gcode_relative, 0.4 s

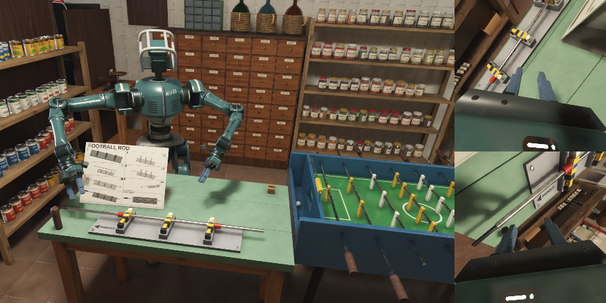R 516 -486 122, 66 18 -73, 44 69 57, 57. L 635 62 157, 37 -65 -67, -87 2 -50, 32. Base. Camera 1837 -345 927, -82 37 -44, 39 92 4

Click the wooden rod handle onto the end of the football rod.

T1 G91 G1 X3.0 Y-50.5 Z-6.5 A-26.8 B-3.6 C10.9 S56.6
